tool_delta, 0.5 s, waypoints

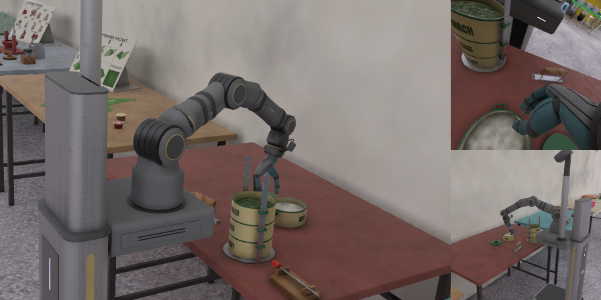R 197 738 1872, 39 90 -18, -92 36 -17, 22, tips 13 22 104, 17 57 105, 3 57 105. Base. Camera 1589, 2 31 95, 100 -8 0

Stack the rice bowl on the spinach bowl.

R487516538501499499501t500501500i500500500m500500500 B500500500
